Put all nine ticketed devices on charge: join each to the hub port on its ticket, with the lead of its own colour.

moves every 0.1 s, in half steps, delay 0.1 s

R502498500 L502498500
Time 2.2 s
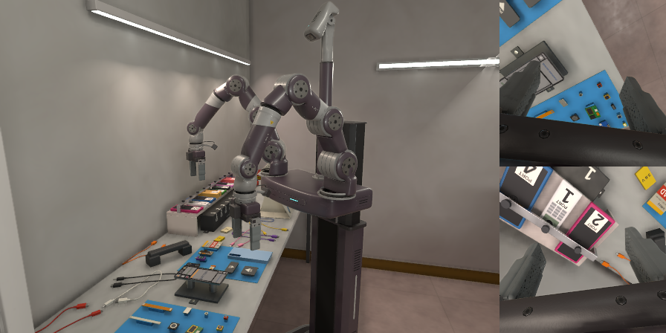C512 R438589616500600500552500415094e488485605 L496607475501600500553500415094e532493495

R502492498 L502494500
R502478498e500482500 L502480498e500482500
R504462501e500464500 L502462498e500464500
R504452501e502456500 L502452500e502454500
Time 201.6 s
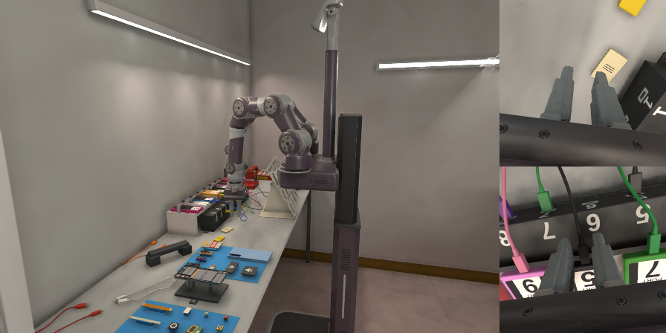C512 R474626696501600500471500404025e509512678 L481633605500600500401500516024e496508595

R507482495
R513454495
R509442496
R498452500
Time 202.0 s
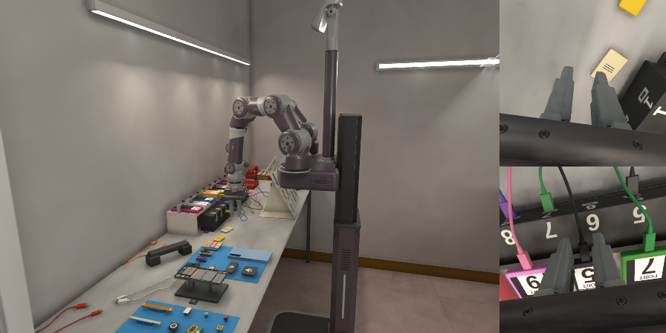C512 R475622696500600500471500404025e511507678 L481632605500600500401500516024e496508595

R492472500
R494488501
hold
hold
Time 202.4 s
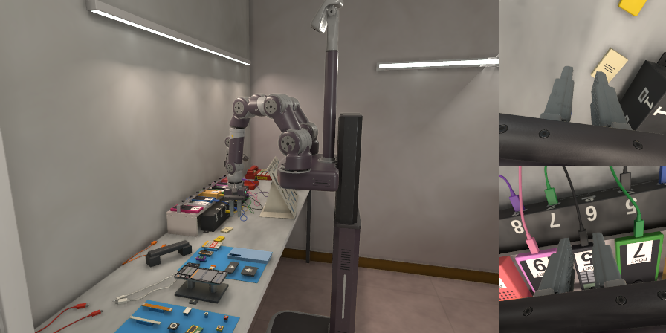C512 R474615696500600500471500404025e513503677 L481632605500600500401500516024e496508595

hold
hold
B500501500
B502508500
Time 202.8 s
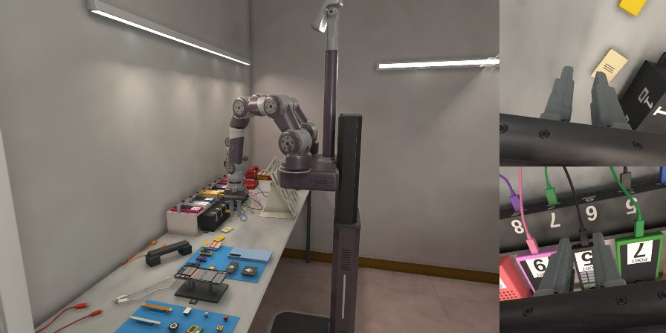C512 R474615696501600499471500404025e513503677 L481632605500600500401500516024e496508595

B505522500
R499498494502500500500 B507537500
B509548500
B511554501
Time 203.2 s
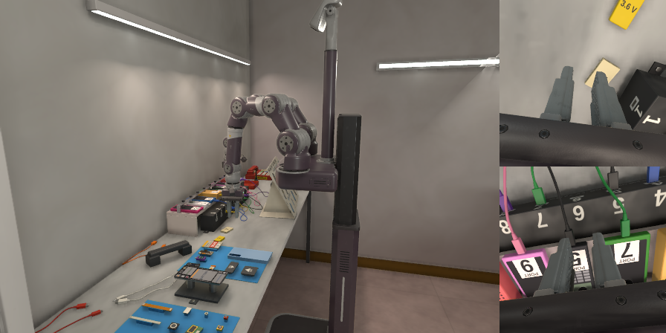C512 R471616689500600499471499404025e509503668 L478632598500600499401500516024e491508586

R501496496 B511554501
B510548500
B507537500
B504523500
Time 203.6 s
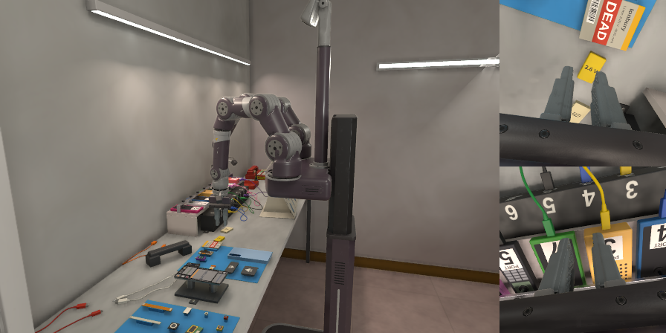C512 R459615666501600500471501404025e498503648 L466633575500600500401500516024e481508566

hold
hold
hold
hold
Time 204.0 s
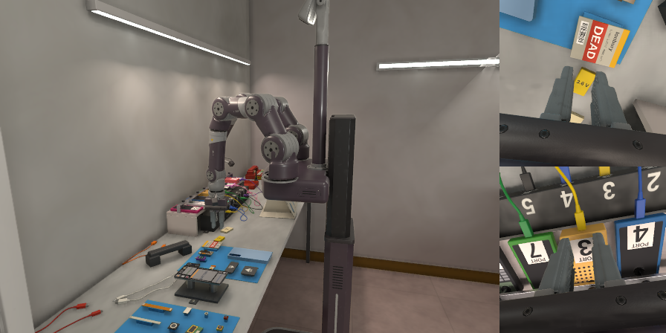C512 R457615662500600500471500404025e496503643 L464632570500600500401500516024e479508561

hold
hold
hold
hold
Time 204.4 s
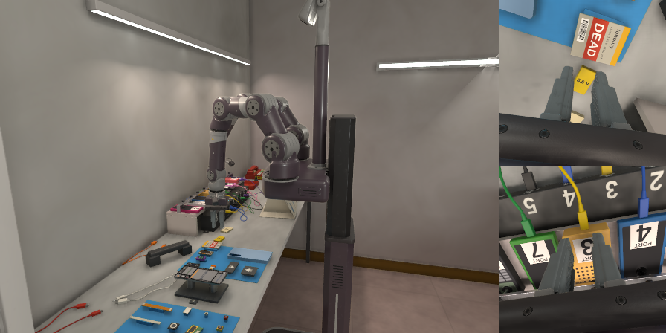C512 R457615662500600500471500404025e496503643 L464633571500600500401500516024e478508561

hold
hold
L476500497
L448500495
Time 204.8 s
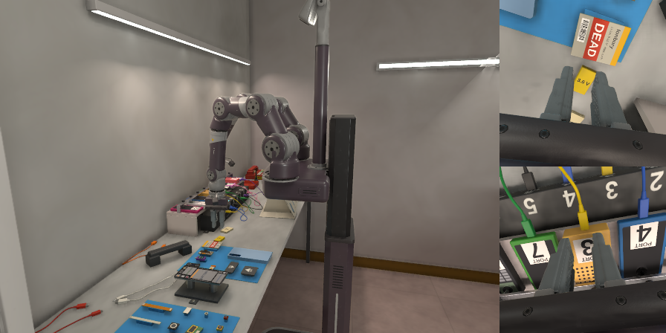C512 R457615662500600500471500404025e496503643 L464632571500600500401500516024e478508561

L423498496
L411494495
L405492494
L405490496
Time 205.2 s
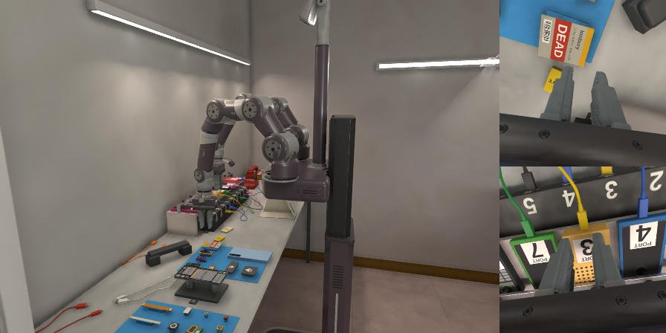C512 R457615662500600500471500404025e496503643 L449632570501600500401501516024e472511557

L405492496
L405496496
L405504494
L407512494
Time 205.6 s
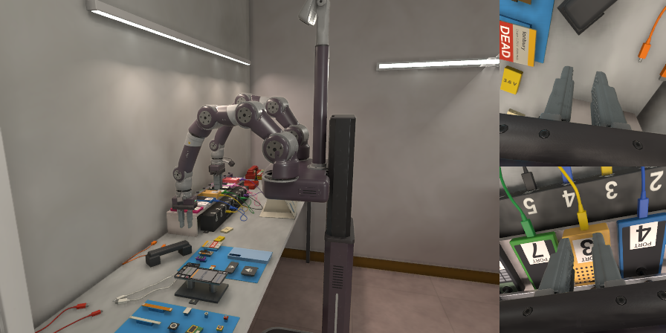C512 R457615662500600500471500404025e496503643 L428631569501600500401501516024e463517553

L419522495
L433526498
L453524498
L470518498
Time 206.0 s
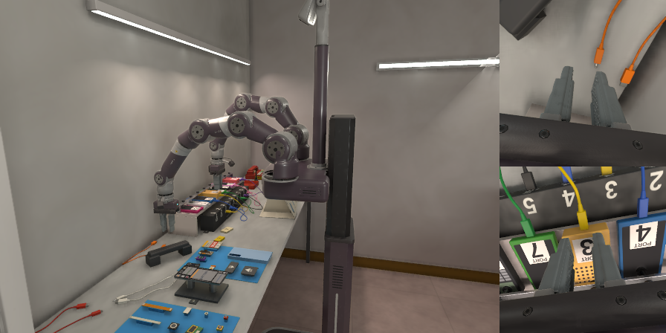C512 R457615662500600500471500404025e496503643 L409635568501600500401501516024e456530551

L486510499
hold
hold
hold
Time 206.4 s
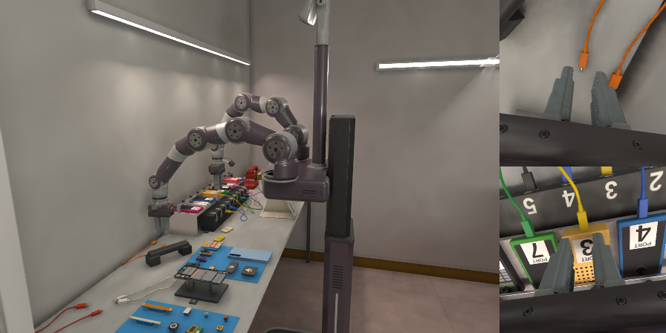C512 R457615662500600500471500404025e496503643 L405638567500600500401500516024e455535551

hold
hold
L500520492
L497542485
L499552485
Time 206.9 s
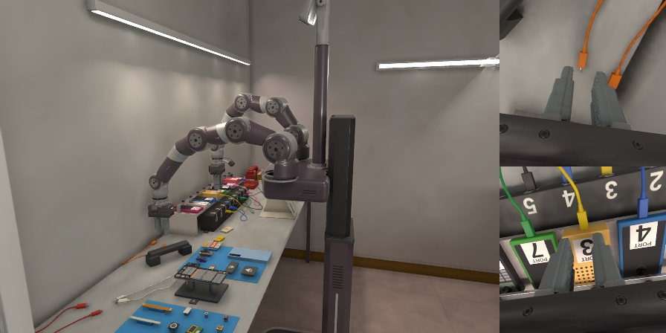C512 R457615662500600500471500404025e496503643 L405640567500600500401500516024e454537550

L500548492
L503538497
L502526498
L502518500
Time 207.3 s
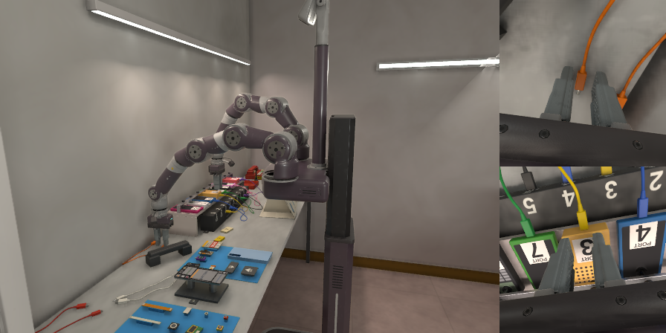C512 R457615662500600500471500404025e496503643 L404651565500600500401500516024e454547549

L502510500
L502504498
hold
hold
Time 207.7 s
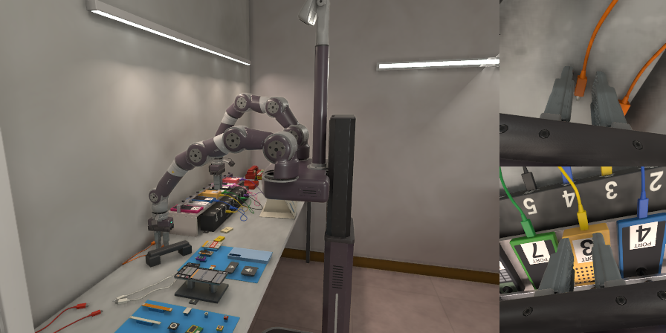C512 R457615662500600500471500404025e496503643 L404653565500600500401500516025e454549549

L502502498500500500476
hold
hold
hold
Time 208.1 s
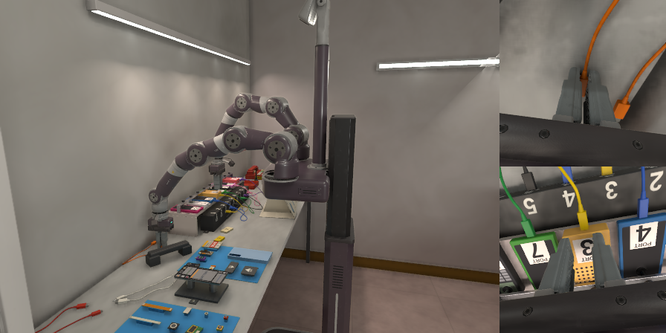C512 R457615662500600500471500404025e496503643 L404653565500600500401500516010e454550549

R503498497 L502488498
R503498495500502500500 L503460497
R506498491500504500500 L500428490
R506496489500506500500 L500410480
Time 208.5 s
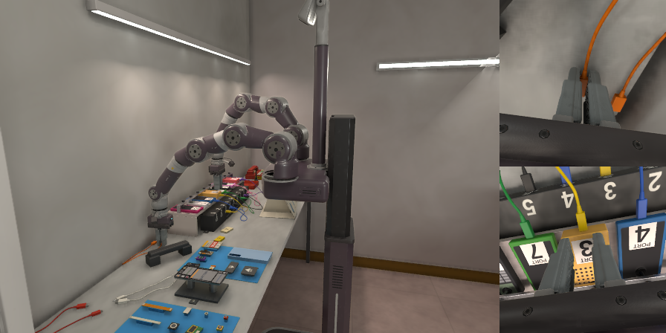C512 R457616661501600500470500404025e496503642 L404648565500600500401500516010e454545549

R506496489500506500500 L499402469
R509498488500508500500 L494402460500500500500
R509498486500508500500 L493406458502500502500
R510498484500508500500 L491406457501498504500
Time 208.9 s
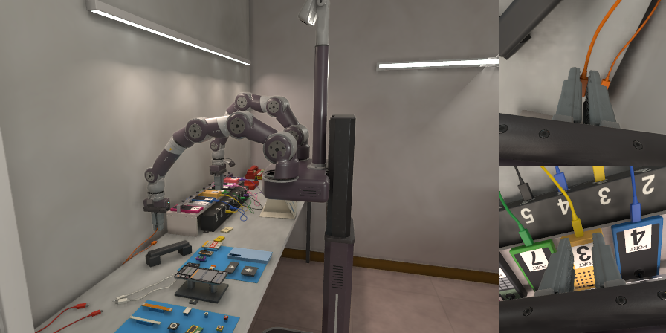C512 R459615659501600500465500406025e496502641 L403627558499600500401499516010e455527545

R510498482500510502500 L492404459501494506500
R510498482500510502500 L492402461502490509500
R512498482500510500500 L493400468504484511500
R512498480500512500500 L494398472504478511500
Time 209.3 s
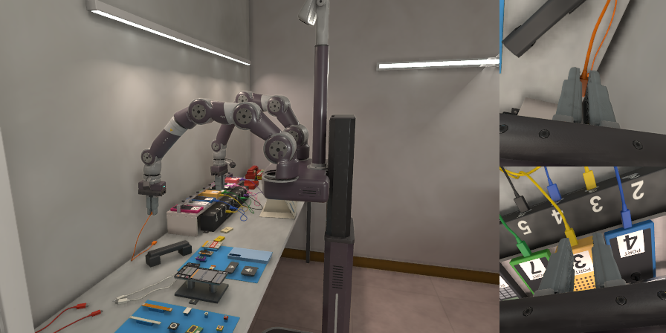C512 R460615655500600500459500409025e497501639 L401607550492600502401492510010e459509539

R511498480500512500500 L495398476504472511500
R512500480500510500500 L494398480506466511500
R512500480500510500500 L495396485507464514500
R511498480500512500500 L495396487509462514500
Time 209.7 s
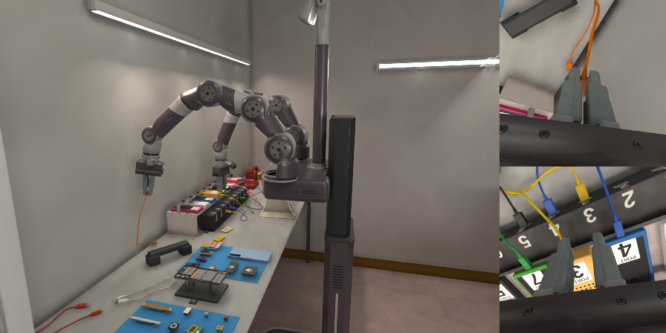C512 R463616651500600500451500413025e497499637 L400585545482598503402483488010e467494535

R512498480500512500500 L495396487511462515500
R512498482500510500500 L495396487513462515500
R510498482500510500500 L495396487515464518500
R510498482500510500500 L495396487515464518500
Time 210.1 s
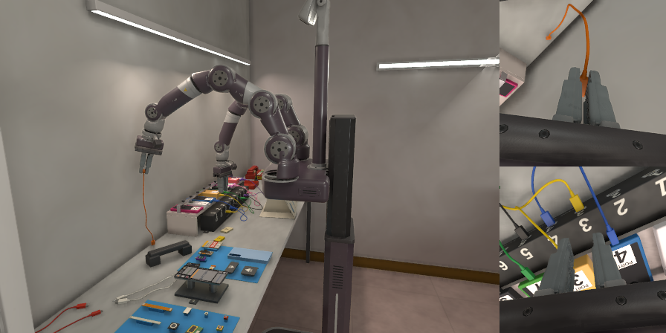C512 R465615647500600500444500417025e498498635 L398563543469595505413474459010e478482532

R510498484500510500500 L496398489517464518500
R509498486500510500500 L499396494519464518500
R511498486498508500500 L512404509521464515500
R509498486498508502500 L531416529524466511500
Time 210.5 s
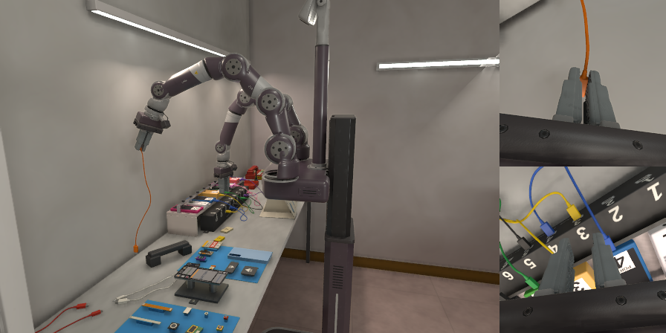C512 R467615643501600500438501422025e499497633 L398541541454589506432470433010e489474529

R509500488500508502500 L548438551523472505500
R509500488500506500500 L561466568523480499500
R506498489500506500500 L567486578522486494500
R506498491500506500500 L569496578520490492500
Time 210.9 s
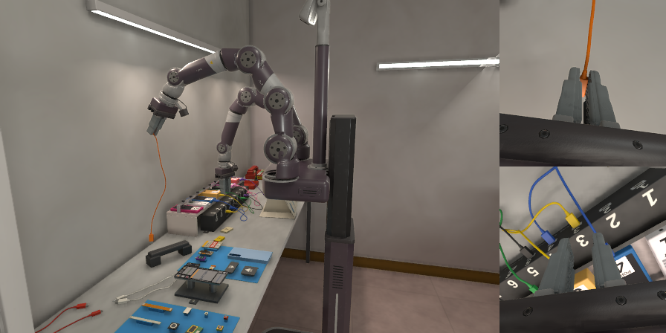C512 R468615641500600500434500425025e499496631 L408530553449586512448481417010e502468530

R506498491500504500500 L571500579519492490500
R506498491500504500500 L570502581519492488500
R504498493500504500500 L570502581519492488500
R503498495500504500500 L571500579519492488500
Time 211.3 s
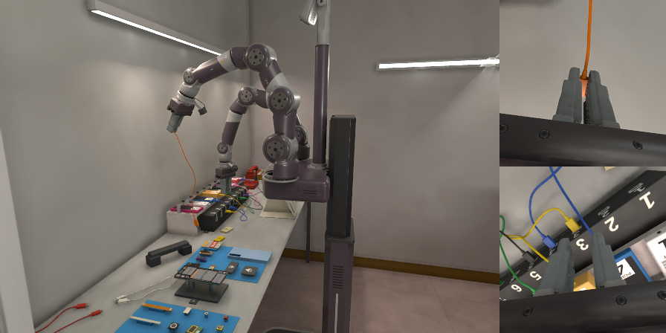C512 R469615639500600500431500428025e499496630 L423529570454586520454496411010e510466531

R505498495 L573502579519492486500
R505500495500502500500 L572502581519492486500
L571500579518492485500
L568500574516492485500
